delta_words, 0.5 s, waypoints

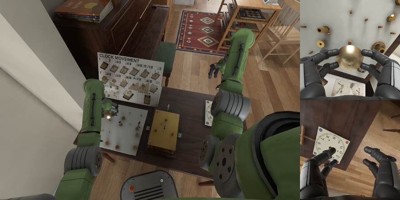R 383 557 511, 0 100 0, -21 0 98, 69, tips 18 -43 146, 18 43 147, -18 43 147, -18 -43 147. L -256 710 384, 0 100 0, -99 0 -13, 48, tips 18 32 133, 18 -32 132, -18 -34 134, -18 32 131. Base. Camera 761, 0 82 57, 100 0 0

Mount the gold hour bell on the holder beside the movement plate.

R right 0 open 1i500500500m500500500r500500500 L right 180 up 46 away 34 cw 11 close 14t500498500i500505498m500505499r500493497 B500500500
